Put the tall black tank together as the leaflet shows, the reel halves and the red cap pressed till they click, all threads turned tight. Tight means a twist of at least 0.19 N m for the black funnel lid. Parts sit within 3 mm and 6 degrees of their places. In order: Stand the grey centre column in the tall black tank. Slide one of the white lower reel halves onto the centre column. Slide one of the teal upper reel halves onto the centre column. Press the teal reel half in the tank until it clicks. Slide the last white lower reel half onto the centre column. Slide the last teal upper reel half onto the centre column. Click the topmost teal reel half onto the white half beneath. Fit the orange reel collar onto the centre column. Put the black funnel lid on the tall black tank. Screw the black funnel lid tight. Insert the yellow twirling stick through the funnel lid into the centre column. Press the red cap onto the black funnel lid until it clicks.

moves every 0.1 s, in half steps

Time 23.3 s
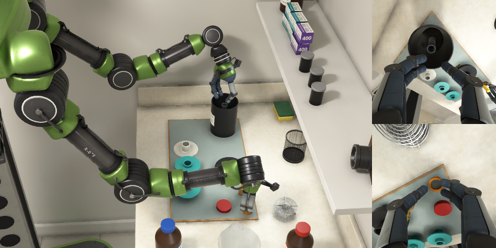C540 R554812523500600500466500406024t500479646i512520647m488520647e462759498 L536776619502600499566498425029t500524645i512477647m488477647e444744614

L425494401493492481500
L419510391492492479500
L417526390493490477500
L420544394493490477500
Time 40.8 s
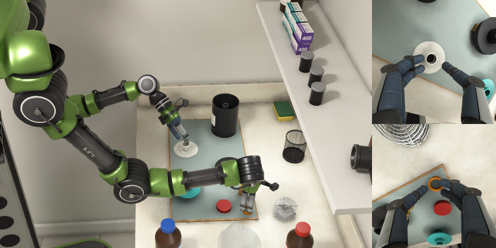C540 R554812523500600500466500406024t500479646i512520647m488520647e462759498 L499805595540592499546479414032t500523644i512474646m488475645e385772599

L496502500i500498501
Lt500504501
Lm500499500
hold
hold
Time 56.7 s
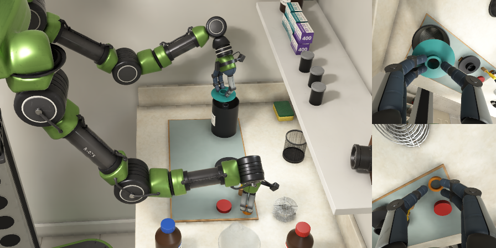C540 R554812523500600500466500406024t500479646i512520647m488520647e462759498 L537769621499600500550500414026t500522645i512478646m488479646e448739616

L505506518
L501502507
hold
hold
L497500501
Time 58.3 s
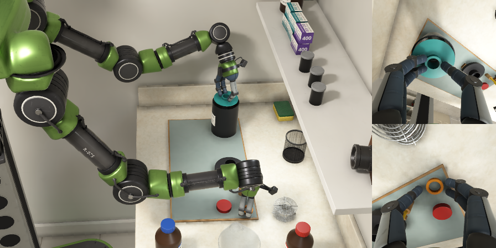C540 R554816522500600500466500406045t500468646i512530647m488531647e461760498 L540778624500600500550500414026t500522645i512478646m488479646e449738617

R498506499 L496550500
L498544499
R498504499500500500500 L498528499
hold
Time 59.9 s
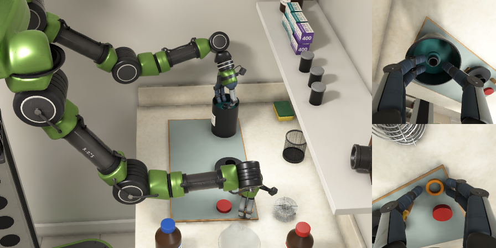C540 R554816522500600500466500406046t500468645i512531647m488531646e461759498 L540786624500600500550500414032t500525645i512476647m488476646e448739617

L498500499t500496500i500505500m500505500
Rm500500501 L498502499m500505500
L500508500t500496500i500505500
L500516500t500500501i500501500m500501500
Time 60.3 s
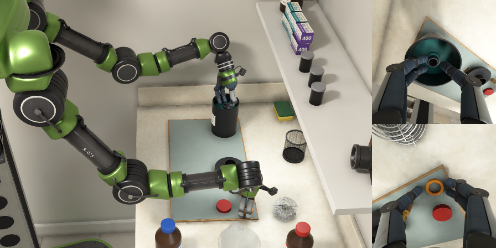C540 R554816522500600500466500406046t500468645i512531647m488531647e461759498 L540787624500600500550500414023t500521645i512480647m488481646e448739617

Rm500500501 L498522499t500491497i500507498m500507498
L498528499t500497500i500502500m500502500
L498530499t500490497i500508498m500507498
L496538498t500484493i500513496m500512496
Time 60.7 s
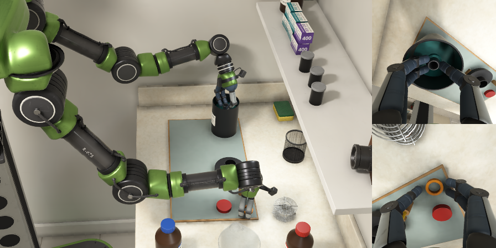C540 R554816522500600500466500406046t500467646i512531647m488530647e461759498 L540789624500600501551500414017t500518645i512483645m488484645e448739617

R497504501 L496540498t500480491i500516495m500515495
Li500513496m500513496
Rt500501500 Lt500481491i500514496m500513496
Rm500502500 L496536500t500480490i500515495m500514495
Lt500479490i500516495
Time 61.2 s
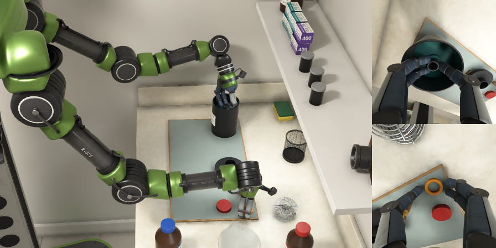C540 R553816522500600500466500406045t500468646i512531647m488530647e462759498 L540789624501600501550500414013t500516643i512485643m488486643e448739617

Rm500502500 Lt500477489i500517495m500516495
Rt500504500i500495500m500496500 L494532499t500481492i500514496m500513496
R501502503t500505500 L494514499t500494498i500505499m500505499
R503502504t500505500i500494500m500495500 L494498499t500501500i500499500m500499500
Rt500505500i500499499m500495500 L496494500
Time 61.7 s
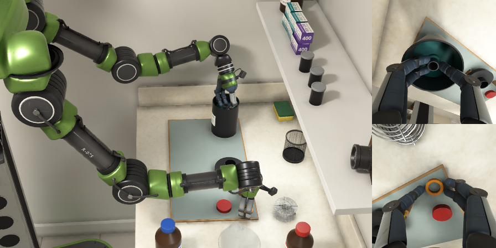C540 R554816522500600500466500406039t500472645i512530648m488527646e462759498 L540789624500600501550500414016t500518643i512484643m488485643e448739617

Rt500505500i500499499m500495500 L496490500
Rt500505500m500495500 L496476498i500501500m500501500
Rt500505500i500499499m500495500 L495458497
Rt500501500m500499500 L493436497t500498500i500502500m500502500
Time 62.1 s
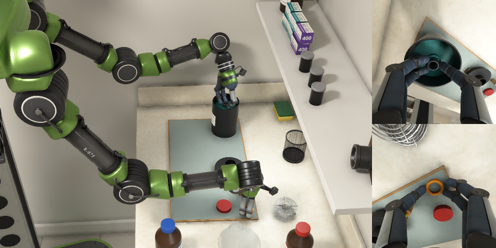C540 R554816522500600500466500406034t500476646i512532647m488523647e461759498 L540785624500600500550500414017t500518644i512483644m488484644e448740617

Rt500503499i500496499m500498499 L485422495500502496500i500503500
R496502498t500506497i500494499m500495498 L459432487502504487500t500497499m500503499
R496500498t500508497i500493499m500493498 L426456478505508480500i500503499
R496486498 L392488467507510472500i500503499
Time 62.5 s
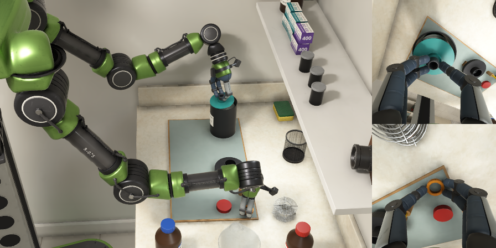C540 R554816522500600500466500406029t500478644i512526646m488524646e461759498 L533776622508600501548498412017t500518644i512484644m488485644e443745616

R496466500m500492499 L370510461508514464500
R496432509t500504500i500500501m500493499 L361532457508514460500t500496499i500504499m500503499
R495404520 L361546457506514459500m500503499
R494384532i500499500 L375552461506514463500t500496498i500504498
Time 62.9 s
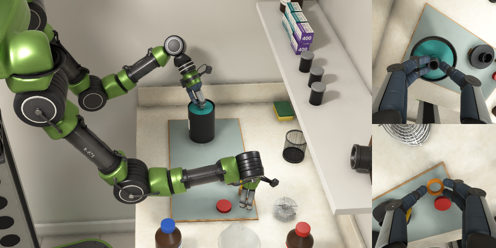C540 R554806524500600500466500406029t500478645i512526646m488524647e461759498 L512781615530595504540492409016t500518644i512484645m488485643e417764609

R493374543t500504499 L396546468506512469500t500495498
R492372549t500503500i500500499m500494499 L428534479504508478500
R492372554t500504499 L457522488t500495498
R490378564t500505499i500499500m500493498 L478512494501502494500t500501500i500499500
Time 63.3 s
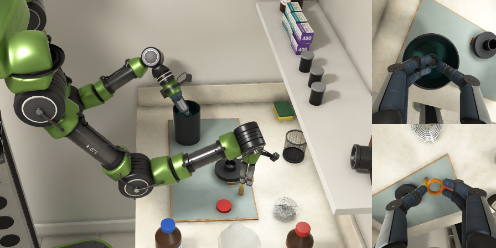C540 R553787531500600500466500406030t500478646i512525646m488524647e465757501 L502786612541591505535489407009t500514642i512487643m488488643e396771603

R487388578t500503499i500501500m500494498 L490506498i500498501m500499500
R484410599 Lt500503501
R481432615 L496502500m500498501
R478458627m500495499 Lt500503501m500497501
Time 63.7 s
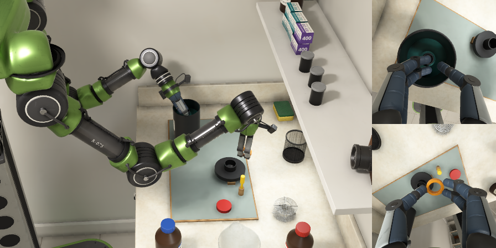C540 R551772545500600500466500406030t500477646i512526646m488523647e469753508 L501787611542591505534489407011t500515642i512486643m488489642e394771603

R479476634 L496502500m500496501
R480490636 Lt500503501
R479496638 Lm500495501
R479498638 Lt500503502
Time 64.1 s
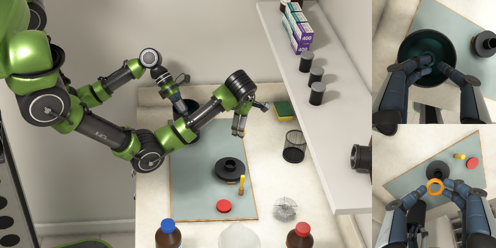C540 R548769570500600500466500406030t500477645i512526646m488524647e470749519 L501787611542591505534489407011t500516643i512486643m488488642e394771603

R479498638 Lm500494502
R477498637 Lt500503502m500494502
R477500637 Lt500503501m500494502
R478502636 Lm500494502
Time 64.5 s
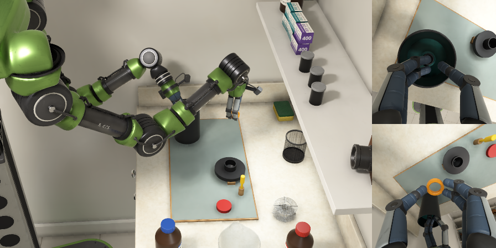C540 R544769593500600500466499406030t500477645i512526646m488524647e470744530 L501787611542591505534489407013t500516644i512486643m488487643e394771603

R480506636t500504499i500499500m500494498 Lt500503501
R479516634t500505498i500498500m500493498 Lm500494501
R480526627t500506498
R482532609t500507498i500497500m500492498
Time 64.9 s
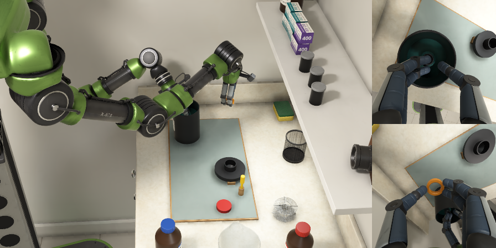C540 R542772614500600499466499406029t500478645i512525646m488523647e471735542 L501787611542591505534489407014t500516644i512486643m488486643e394771603

R484530585t500507498m500491498 Lt500504500
R490524555t500508498i500497499
R494514532i500497499m500490497
R498506514t500506499i500498500m500491498
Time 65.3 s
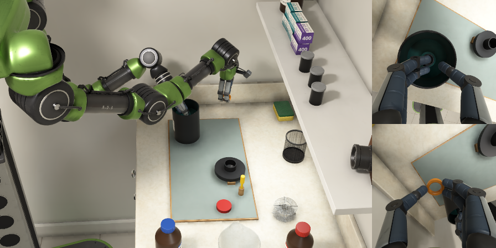C540 R540776624500600500466500406028t500478645i512524646m488523647e471729548 L500787612542591505534489407015t500517643i512486643m488485643e394771603

R497502505t500505499i500499500m500492498
R498502499 Lm500496501
Lt500502501
hold
R497500496
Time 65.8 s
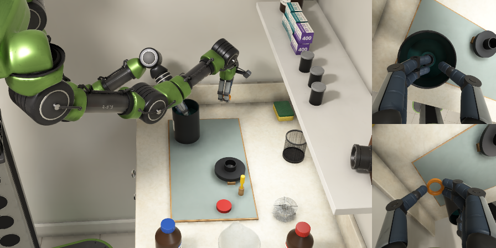C540 R540777625500600500466500406029t500478645i512525646m488523647e471728549 L500787611542591505534489407015t500517643i512486643m488485644e394771603

Lm500497500
Lt500502501
Lm500497501
hold
Lt500501501
hold
Lm500498501
hold
R499500497
hold
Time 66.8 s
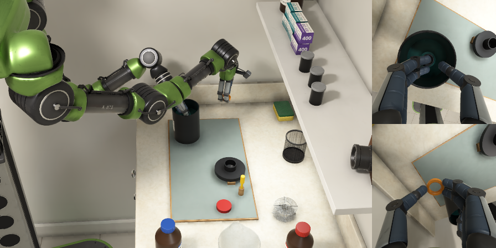C540 R540777625500600500466500406029t500478645i512525646m488523647e471728548 L501787611542591505534489407015t500517644i512486643m488485644e394771603

R500498496 Lm500499500
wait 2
Lt500501500m500499500
Lt500500499
R496496498 L498500499
R496486498e502482501 L498490499m500499500e502486501
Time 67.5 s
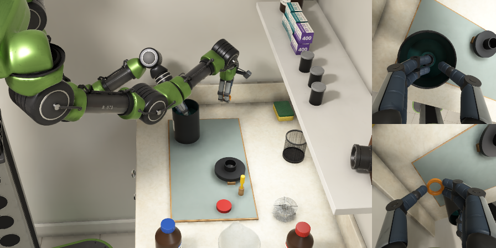C540 R540777624500600500466500406029t500478645i512525646m488523647e471728548 L500787611542591505534489407014t500517643i512486643m488485644e394771603

R496470498e502468501 L498474499e502470501
R497454496e502450501 L499456497e502454501
R497440496e504442502 L499440497t500502501i500497501m500498501e504446502
R497432496e504438502 L499432497t500503502i500495502m500496502e508442502
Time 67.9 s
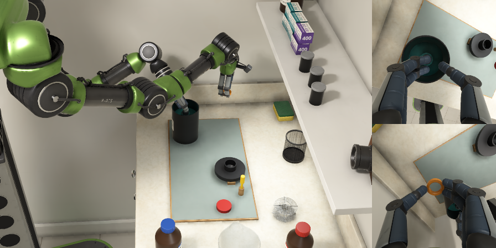C540 R540769624500600500466500406029t500478645i512525646m488523647e471723548 L500780612542591505534489407017t500518643i512484644m488484644e394765603

R499432497e504436502 L499432497t500504502i500495502e508442502
R499436497e504438502 L499438497i500496502m500496502e505442503
R499442497e504438502 L498442499t500502501e504444502
R497444496e502440501 L498444499e504444502
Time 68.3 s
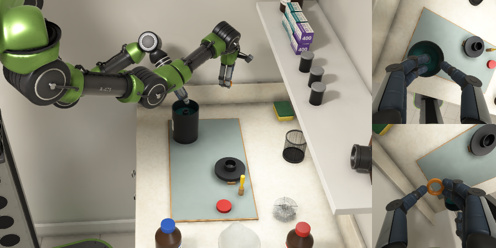C540 R540759624500600500466500406029t500478645i512525646m488523647e471713548 L500770612542591505534489407024t500521645i512480646m488480646e395756603

R497444496e502440501 L498444499e502444501
R497444496e502440501 L499444497e502444501
R496442498e504438502 L499442497e504444502
R498444499e504440502 L499444497e504444502
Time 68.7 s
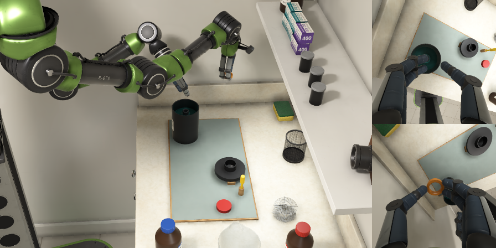C540 R540750624500600500466500406029t500478645i512525646m488523647e471704548 L501760612542591505534489407025t500522645i512480646m488479646e395747603

R498444499e504440502 L499444497e504446502
R499452497e502442501 L499452497e500446500
R497464496e503450499 L497466496e498454499
L497482496
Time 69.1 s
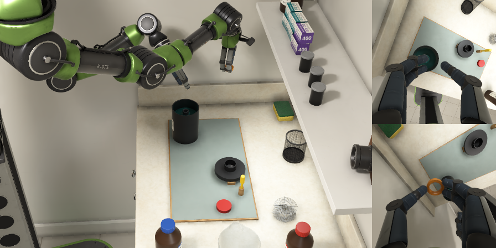C540 R540743625500600500466500406029t500478645i512525646m488523647e471696548 L501753612542591505534489407025t500522645i512480646m488479646e394739603

hold
hold
hold
R489506495 L488504497503500495500t500503500i500497500m500497500
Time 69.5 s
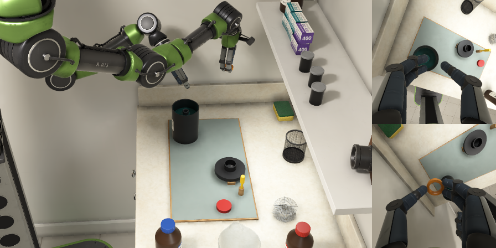C540 R540743624500600500466500406029t500478645i512525646m488523647e471694548 L501753611542591505534489407025t500522645i512480646m488479646e394737603

R475518493500496500500 L475510497505502489500t500511500i500488500m500488500
R450538485500494500500 L452524493508504479500t500519500i500480500m500481500
R429554482500490500500 L434534491513504468500t500525500i500475500m500475500
R412570476500490500500 L421546489514504460500t500527500i500473500m500473500
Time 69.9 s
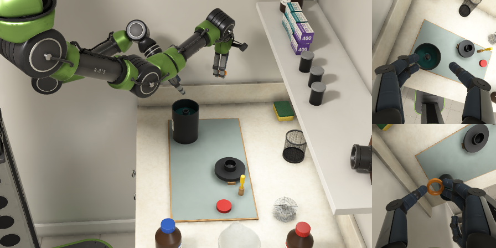C540 R533750623500600500469500405029t500478645i512525646m488523647e467701546 L494758611553585508531489406068t500543646i512458647m488458647e383738600

R404578474500488500500 L418552490516506457500t500528500i500472500m500472500
R400584473500488500500 L425560491516506457500t500527500i500472500m500472500
R402586474500486500500 L435566493519506456500t500519499
R404586474500488500500 L447576495519504456500m500490499
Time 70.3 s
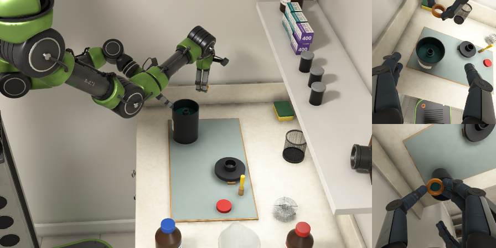C540 R517763619500600500476500403029t500478645i512525646m488523647e455715539 L482767610572568512525491404126t500574646i512427647m488427647e359736591

R407582476502488501500 L459582498519504456500
R419568479502490501500 L471590502519504456500
R435554483500492500500 L481596502519504456500
R455534488500494500500 L489602504519504456500
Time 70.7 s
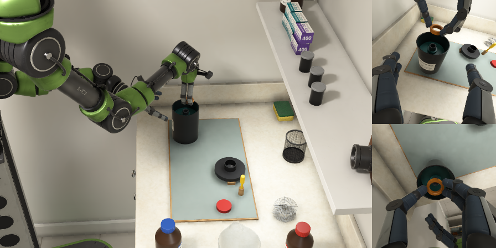C540 R504774616500600500482500402029t500478645i512525646m488523647e446723532 L478782610587547516521495402126t500575645i512426647m488426647e349733586

R473522492 L493602506518504458500
L497590505516504461500
L499570506513502468500
R496502498 L499546502510502478500
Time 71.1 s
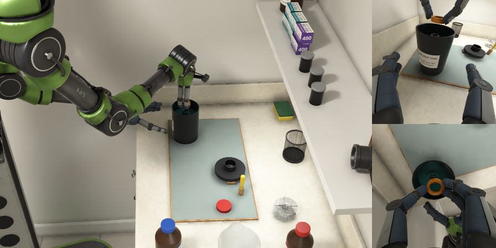C540 R502777615500600500483500402029t500478645i512525646m488523647e444725531 L478796611595527517518498402126t500575645i512426647m488426647e355735587

L499526502
hold
R497500496
L499500497501500498500
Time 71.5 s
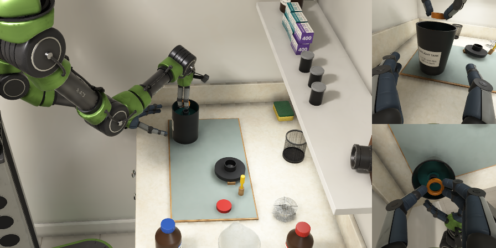C540 R502777615500600500483500402029t500478645i512525646m488523647e444725531 L478798611596523517518500402126t500575645i512426647m488426647e358736588

L499500497
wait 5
L497500496
hold
hold
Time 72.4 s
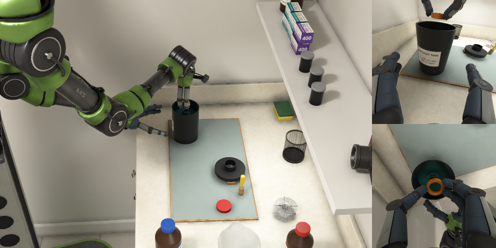C540 R502777615500600500483500402029t500478645i512525646m488523647e444725531 L478798611596523517518500402126t500575645i512426647m488426647e358736588

L499498497
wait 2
R499508502
R500520504497500501500
R500532504
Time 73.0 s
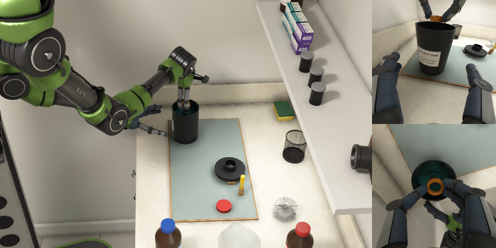C540 R502779616500600499483499402029t500478645i512525646m488523647e444725531 L478798611596523517518500402126t500575645i512426647m488426647e358736589

R501540503
R499540502
R498536499
hold
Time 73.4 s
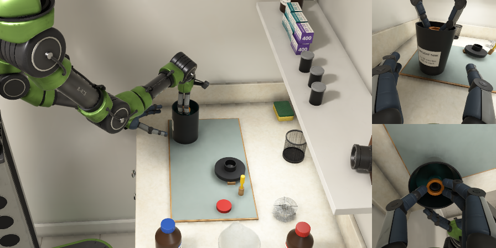C540 R502786617500600499483499402029t500478645i512525646m488523647e445724532 L478798611596523517518500402126t500575645i512426647m488426647e358736589

R497512496
hold
hold
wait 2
R500498500t500502500m500496499
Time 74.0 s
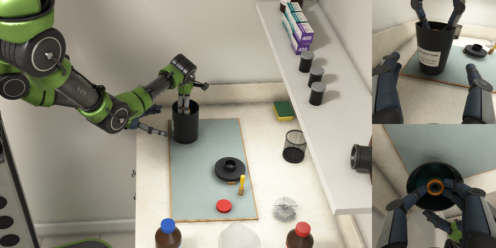C540 R502787616500600499483499402029t500478645i512525646m488523647e445724532 L478798611596523517518500402126t500575645i512426647m488426647e358736589

Rt500499500i500499500m500499500
Rt500499500i500502500m500502500
R498494499t500498500i500503500m500503500
R498480499
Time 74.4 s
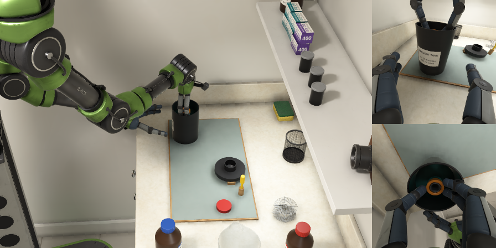C540 R502787617500600499483499402032t500476646i512526646m488525647e445724533 L478798611596523517518500402126t500575645i512426647m488426647e358736589

R499462497
R502444490501500498500t500497500i500499501
R509436480502500496500
R528446454506502492500
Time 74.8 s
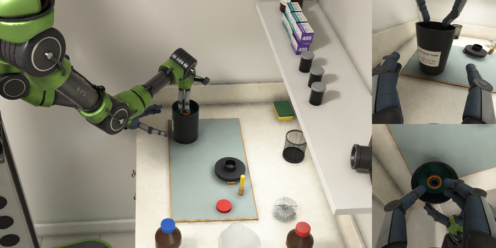C540 R503779616500600500483500402036t500473646i512527647m488526647e444725532 L478798611596523517518500402126t500575645i512426647m488426647e358736589

R548466426509502486500i500499500
R565488400511504481500
R576504386515504478500
R579522380516506476500
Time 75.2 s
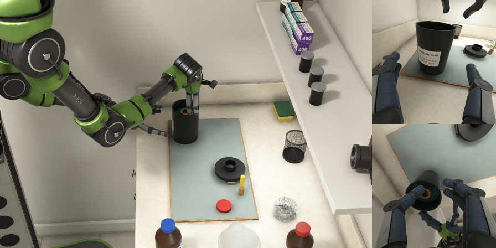C540 R512776602509599505481507402036t500473646i512526647m488526647e442729522 L478798611596523517518500402126t500575645i512426647m488426647e358736589

R578540382516506476500
R574556385514506476500
R572568390515506474500
R571574392515506474500
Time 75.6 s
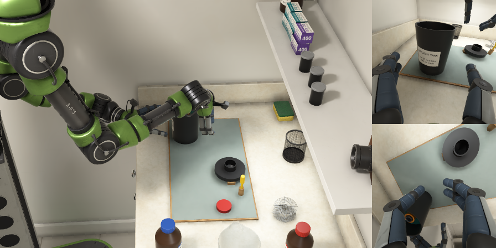C540 R524782586521597513480517403036t500473646i512526647m488526647e438734510 L478798611596523517518500402126t500575645i512426647m488426647e358736589

R569578396514506476500
R562570406513504477500
R551560420511504481500
R535540444
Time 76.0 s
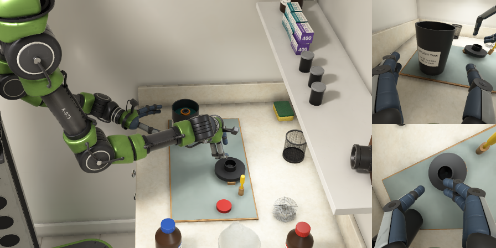C540 R536795569535592520481528406036t500473646i512526647m488526647e436735504 L478798611596523517518500402126t500575645i512426647m488426647e358736589

R521522466504502491500
hold
R501504494
R499500497
